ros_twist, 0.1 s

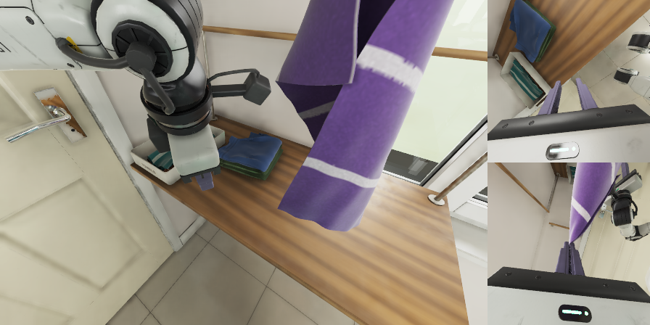R 363 -133 610, 71 65 -27, -70 70 -14, 2. L 407 79 211, 34 6 -94, -88 -33 -34, 38. Base. Head 0 42. Camera 154 0 468, 74 0 -67, 0 -100 0

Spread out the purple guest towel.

right_twist: {linear: {x: 0.000, y: -0.011, z: 0.001}, angular: {x: 0.00, y: 0.00, z: 0.00}}
right_gripper: {position: 0.000}
left_twist: {linear: {x: 0.000, y: 0.000, z: 0.000}, angular: {x: 0.00, y: 0.00, z: 0.00}}
left_gripper: {position: 0.038}
cmd_vel: {linear: {x: 0.059, y: -0.002}, angular: {z: -0.62}}
head: {pan: 0.00, tilt: 0.00}
